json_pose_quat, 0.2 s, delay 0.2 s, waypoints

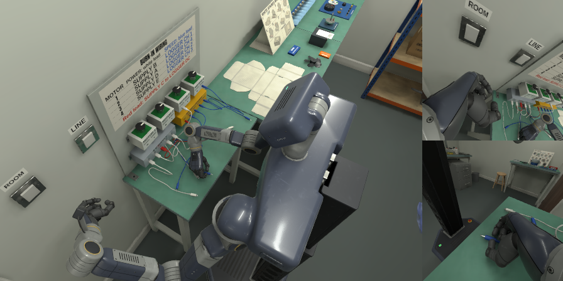R 365 -119 3, -47 -8 -88, -26 97 5, 2, tips 18 34 105, 19 59 106, 6 43 73, -10 41 65, -21 39 59. L 496 315 371, 8 -87 -48, -94 -23 26, 11, tips 17 -28 106, 17 -66 108, 7 -43 74, -10 -40 66, -21 -39 60. Base. Camera 30 464 1216, 28 -51 -81, -86 -51 2
{"right": {"position": [0.365, -0.119, 0.003], "rotation": [0.247, 0.132, -0.960, 0.008], "gripper": 0.002, "thumb": [0.018, 0.034, 0.105], "index": [0.019, 0.059, 0.106], "middle": [0.006, 0.043, 0.073], "ring": [-0.010, 0.041, 0.065], "little": [-0.021, 0.039, 0.059]}, "left": {"position": [0.496, 0.315, 0.371], "rotation": [0.394, 0.716, -0.478, 0.322], "gripper": 0.011, "thumb": [0.017, -0.028, 0.106], "index": [0.017, -0.066, 0.108], "middle": [0.007, -0.043, 0.074], "ring": [-0.010, -0.040, 0.066], "little": [-0.021, -0.039, 0.060]}, "base": [0.000, 0.000, 0.000]}

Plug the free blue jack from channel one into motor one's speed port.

{"right": {"position": [0.365, -0.120, -0.006], "rotation": [0.246, 0.132, -0.960, 0.008], "gripper": 0.006, "thumb": [0.017, 0.031, 0.106], "index": [0.018, 0.063, 0.107], "middle": [0.007, 0.043, 0.074]}, "left": {"gripper": 0.012}, "base": [0.000, -0.001, 0.000]}
